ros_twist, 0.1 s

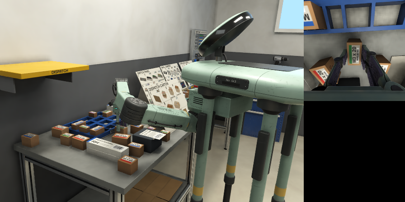R 629 166 49, 0 0 -100, 24 -97 0, 35. Base. Camera -405 926 553, 70 -67 -26, -68 -73 4

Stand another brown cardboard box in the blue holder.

twist: {linear: {x: -0.001, y: -0.001, z: 0.078}, angular: {x: 0.00, y: 0.00, z: 0.00}}
gripper: {position: 0.027}
cmd_vel: {linear: {x: 0.000, y: 0.000}, angular: {z: 0.00}}
